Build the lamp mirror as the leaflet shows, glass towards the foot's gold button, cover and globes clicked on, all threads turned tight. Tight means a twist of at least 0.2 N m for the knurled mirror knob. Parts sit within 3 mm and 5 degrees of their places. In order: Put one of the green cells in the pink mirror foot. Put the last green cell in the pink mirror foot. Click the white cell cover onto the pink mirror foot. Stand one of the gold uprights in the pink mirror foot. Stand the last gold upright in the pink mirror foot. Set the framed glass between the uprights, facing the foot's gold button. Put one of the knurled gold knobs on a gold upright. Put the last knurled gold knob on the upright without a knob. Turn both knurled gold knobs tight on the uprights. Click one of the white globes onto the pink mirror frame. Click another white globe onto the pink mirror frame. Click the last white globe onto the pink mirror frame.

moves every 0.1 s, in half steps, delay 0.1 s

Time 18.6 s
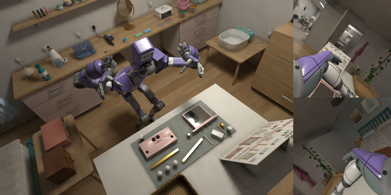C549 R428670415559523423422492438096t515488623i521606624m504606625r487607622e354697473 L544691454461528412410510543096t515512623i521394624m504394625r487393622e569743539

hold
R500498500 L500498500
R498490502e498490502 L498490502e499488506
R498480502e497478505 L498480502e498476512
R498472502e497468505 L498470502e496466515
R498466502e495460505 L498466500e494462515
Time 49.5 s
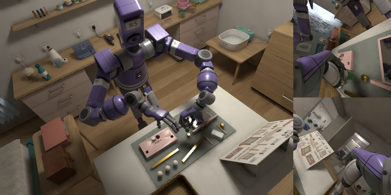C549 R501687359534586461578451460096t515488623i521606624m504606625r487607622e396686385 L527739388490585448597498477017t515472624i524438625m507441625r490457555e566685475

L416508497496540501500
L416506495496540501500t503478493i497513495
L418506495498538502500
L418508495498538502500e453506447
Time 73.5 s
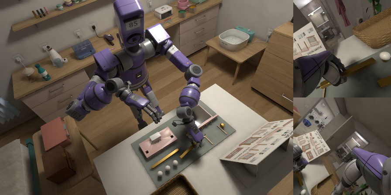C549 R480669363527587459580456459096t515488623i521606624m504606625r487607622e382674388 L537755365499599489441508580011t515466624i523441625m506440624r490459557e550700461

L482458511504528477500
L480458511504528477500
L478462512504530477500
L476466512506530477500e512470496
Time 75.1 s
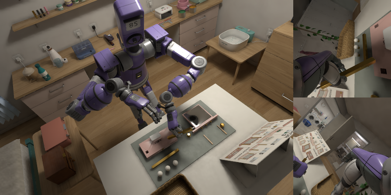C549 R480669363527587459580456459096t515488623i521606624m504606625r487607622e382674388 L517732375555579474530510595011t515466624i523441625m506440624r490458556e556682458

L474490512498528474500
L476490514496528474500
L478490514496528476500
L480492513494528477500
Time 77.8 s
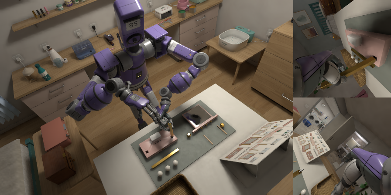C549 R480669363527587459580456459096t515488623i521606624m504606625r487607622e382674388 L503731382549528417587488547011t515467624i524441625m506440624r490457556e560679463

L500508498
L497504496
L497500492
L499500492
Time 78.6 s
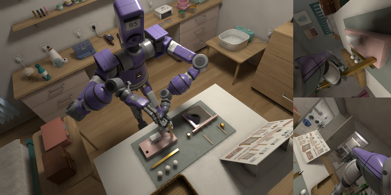C549 R480669363527587459580456459096t515488623i521606624m504606625r487607622e382674388 L503733381548526416587490547011t515467624i524441625m506440624r490457556e560682463

L504506510490500504500e504514512
L504504510490500502500e504514510
L502506510490500502500
L502508510492500501500
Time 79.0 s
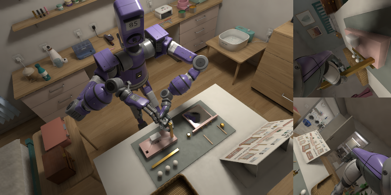C549 R480669363527587459580456459096t515488623i521606624m504606625r487607622e382674388 L504734383548521415588495548011t515467624i524441625m506440624r490457556e561686466

L503506508494500501500
L503510508494500501500
L501510508494500503500
L501510508
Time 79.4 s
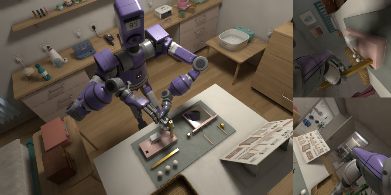C549 R480669363527587459580456459096t515488623i521606624m504606625r487607622e382674388 L504735385548517414588499548011t515467624i524441625m506440624r490457556e561690468

L501510504498500500500
L500512500
L500512500
L500508500
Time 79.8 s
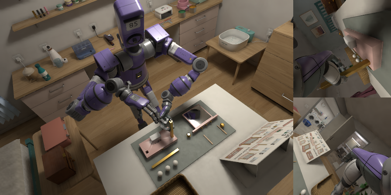C549 R480669363527587459580456459096t515488623i521606624m504606625r487607622e382674388 L504738386547515413588500548011t515467624i524441625m506440624r490457556e561692470

L500504500
hold
hold
L500500500
hold
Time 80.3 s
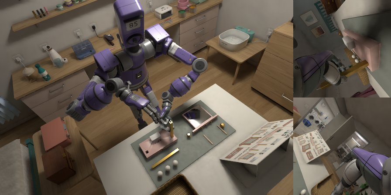C549 R480669363527587459580456459096t515488623i521606624m504606625r487607622e382674388 L504739386547516413588500548011t515467624i524441625m506440624r490457556e561693470

Lt500493498i499505498m500503499
Lt501500500i500501500m500501500
Lt500501500i500499500m500499500
Lt500501500i500498500m500498500
Lt500501500i500498500m500497500
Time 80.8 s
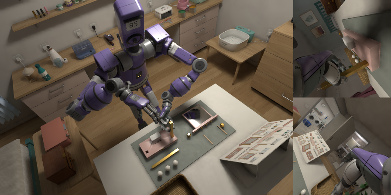C549 R480669363527587459580456459096t515488623i521606624m504606625r487607622e382674388 L504739386547516413588500548014t515469625i524439626m506439624r490457556e561693470

Lt500502500i500497500m500497500
Li500498500m500499500
Li500498500r500502504
Lm500499501r500503506
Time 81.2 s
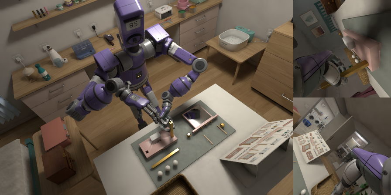C549 R480669363527587459580456459096t515488623i521606624m504606625r487607622e382674388 L504739386547516413588500548019t515471625i524437625m506437624r490457556e561693470

Li500499500r500503507
Lr500501506
hold
hold
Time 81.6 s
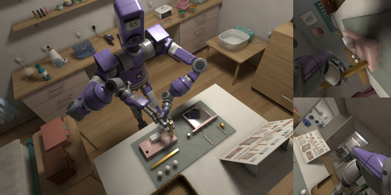C549 R480669363527587459580456459096t515488623i521606624m504606625r487607622e382674388 L504739386547516413588500548020t515471625i524435625m506436625r490460564e561693470

Lr500500501
Ri501500500r500492501
Ri502500500m501500500r500462496
Ri502500500m502500500r502438471
Rm502500500r502448450
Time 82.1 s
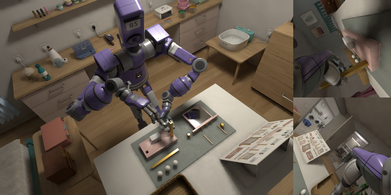C549 R480669363527587459580456459096t515488623i523605624m505606625r487579621e382674388 L504739386547516413588500548020t515471625i524435625m506436625r490460566e561693470

Rr503475455
Rr501496475
hold
Rr500501496
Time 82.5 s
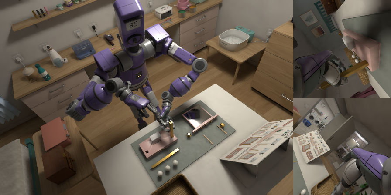C549 R480669363527587459580456459096t515488623i523606624m506606625r490540569e382674388 L504739386547516413588500548020t515471625i524435625m506436625r490460566e561693470

Re508508499
Re521530494
Re535548492
Re545558493
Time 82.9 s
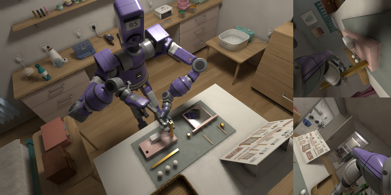C549 R480669363527587459580456459096t515488623i523606624m506606625r490541566e384677388 L504739386547516413588500548020t515471625i524435625m506436625r490460566e561693470

Re554560495
Re562562498
Re569560499
Re577558502
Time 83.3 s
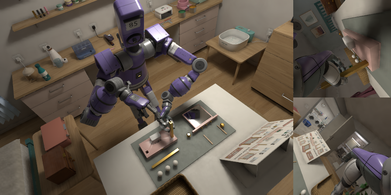C549 R480669363527587459580456459096t515488623i523606624m506606625r490541566e394690387 L504739386547516413588500548020t515471625i524435625m506436625r490460566e561693470

Re580552507
Re585546510
Re590542516
Re580532515
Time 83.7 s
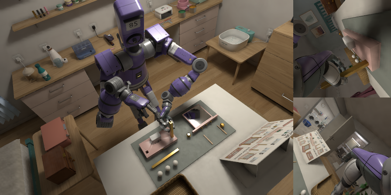C549 R480670363527587459580456459096t515488623i523606624m506606625r490541566e411702388 L504739386547516413588500548020t515471625i524435625m506436625r490460566e561693470

L500500500
hold
hold
hold
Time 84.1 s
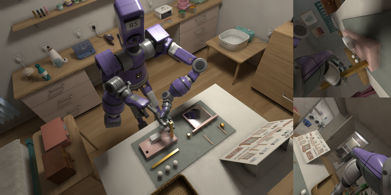C549 R480670363527587459580456459096t515488623i523606624m506606625r490541566e421706390 L504739386547516413588500548020t515471625i524435625m506436625r490460566e561693470

hold
R503528493502504500500t500505501i500491501m500494500e473516510 L491494518
R504558487506508497500t500511501i500486501m500489500e458536525 L482486537500500502500
R503584483509512494500t500511501i501487500m500488500 L483484545504498510500
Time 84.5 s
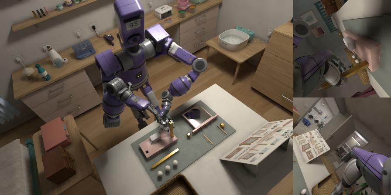C549 R481674362526588460579457457095t515491624i523599625m506603625r490541566e419707391 L503738389547516413588500548020t515471625i524435625m506436625r490460566e561693470

R505594483509512492500t500513500i501489500m500488500 L496484539507496517500
R507604483511514494500t500512500i500488500m500488500 L518482534512492522500
R506606485511514494500t500512500i500487500m500488500 L535480527515490528500e530472538
R506604485513514496500t500512500i500488500m500488500 L545478515515490532500e533464541
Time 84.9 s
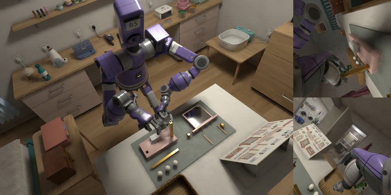C549 R482694359527589464573457446062t515507624i524583625m506586625r490541566e412720402 L504735397548528417585509552020t515471625i524435625m506436625r490460566e564692475

R505604483514514498500t500511500i500495500m500488500 L550476508513490532500e532462545
R509606482516514499500t500509500i500496500m500495500 L551472502515490532500
R509604482518514499500t500502500m500496500 L552468496515490532500
R507602481518514499500t500499500i500499500m500499500 L547464492513490530500
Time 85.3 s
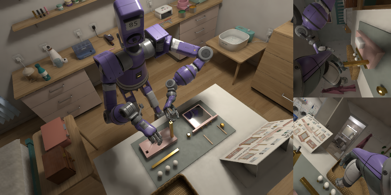C549 R483716355525593472566462435039t515520624i524574625m506575625r490541566e409730414 L514730399545548424577522560020t515471625i524435625m506436625r490460566e571684485

R507602479520514499500t501509498i499494499m500493498r500500498 L547460488513490530500
R509602478522514500500t500502500i500499500m500499500r500499500 L544456487515490530500
R509600478522514500500t500509498i500496499m500496499r500500499 L540452485515488530500
R509596478524516500500t499497501i500502501m500502501r500500501 L538446486513488532500e507444517
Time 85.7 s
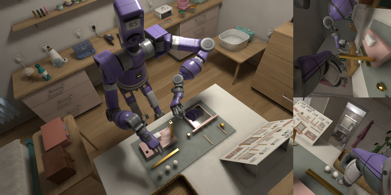C549 R485738351523596484558473423032t516523624i523570625m506571625r490540566e411734421 L524722397537565434566531568020t515471625i524435625m506436625r490460566e575675492

R507584483522514500500 L533442489513488532500e507440519
R506562489514508500500 L529440491513486530500e505444519
R503544495506504501500i500501500 L527438493511486531500e501446518
R502522500 L526442500511486529500
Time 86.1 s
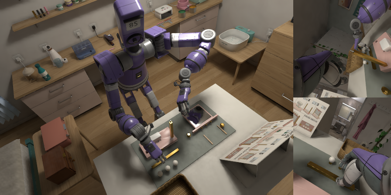C549 R486755349522597496552484416035t515522625i523572626m506572625r490540566e415736423 L530710395526578444551538577020t515471625i524435625m506436625r490460566e576663496

L523446504511486529500
L515456506510488523500
L511472506507492515500
L505484503504496510500
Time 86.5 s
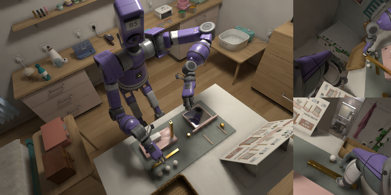C549 R486757349522597496552485416036t515521625i523572626m506572625r490540566e415736424 L534700396516586451536541584020t515471625i524435625m506436625r490460566e576653500

hold
L500500500
hold
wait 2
R502522500500500498500t500506500i500494500m500495500
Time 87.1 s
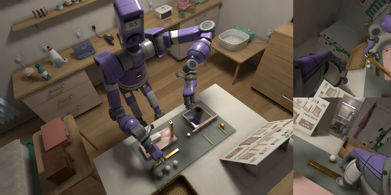C549 R486757349522597496552485416036t515521625i523572626m506572625r490540566e415736424 L534699396514587452534541584020t515471625i524435625m506436625r490460566e576652502

R504542499497500496500
R504544499t500506500i500494500m500495500
R502532500500500498500t500505500i500494500m500495500
R502518500t500505500i500494500m500495500
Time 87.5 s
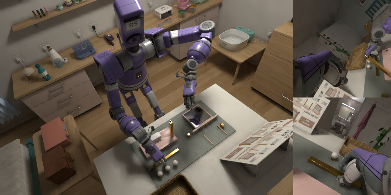C549 R487763348524597495551483416025t515527625i523566626m506567625r490540566e415737426 L534699396514587452534541585020t515471625i524435625m506436625r490460566e576652502

Rt500505500i500494500m500495500
Rt500506500i500493500m500495500
Rt500507500i500499500m500495500
Rt500503499i500500499m500495500
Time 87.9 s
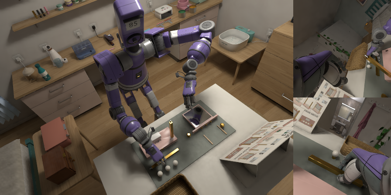C549 R487765349524597495551483416015t515531625i524560626m506561625r490540566e415737426 L534699396514587452534541584020t515471625i524435625m506436625r490460566e576652502

Rt500505499i500495499m500499500
Rt501511497i499491498m500497498r500500499
Rt502517495i498490497m500494496r500500497
Rt502520493i498489496m500493496
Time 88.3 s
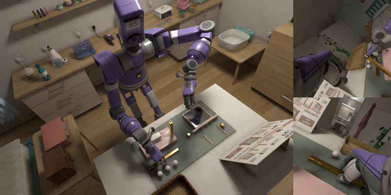C549 R487765348524597495551483416013t515531625i524559626m506559626r490540566e415737426 L534699396514587452534541584020t515471625i524435625m506436625r490460566e576652502

Rr500500497
Rt502519494r500500497
Rr500500497
Rr500500497
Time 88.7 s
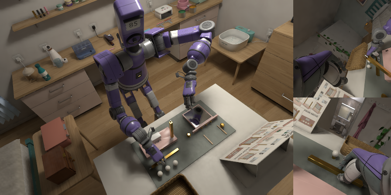C549 R487765348524597495551483416011t515532625i525558626m507558625r490540562e415737426 L534699396514587452534541584020t515471625i524435625m506436625r490460566e576652502

hold
R500500500498500500500r500501497
R500482502494500501500
R499462504490500502500
R493450509480500503500r500501498
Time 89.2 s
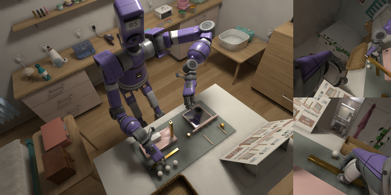C549 R487764349524597493551482416011t515532625i525558626m507558625r490541558e415738427 L534699396514587452534541584020t515471625i524435625m506436625r490460566e576652502

R484450513471500507500t502514496i498493498m499495498
R478452514467500511500t503516495i498492497r500501499
R474454514468502517500t503518495i498491497m499494498r500501500
R473456510471506521500t503519494i498490496m500493497
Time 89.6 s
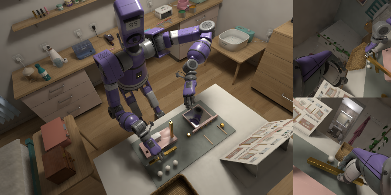C549 R484753350519595475552469421011t514532625i524558626m506559625r490542556e412739431 L534699396514587452534541584020t515471625i524435625m506436625r490460566e576652502

R475458506474508525500
R477460506479510530500
R479464506483510531500t504519494
R480466503485508533500
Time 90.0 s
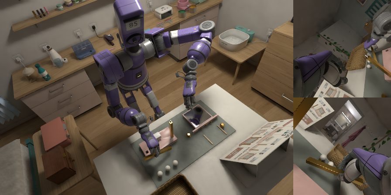C549 R478744351500590457554464424011t514532625i525557626m507559625r490543556e411740433 L534699396514587452534541584020t515471625i524435625m506436625r490460566e576652502

R482466503487510533500
R485468507487510534500
R487472508490508536500
R489474508492508536500
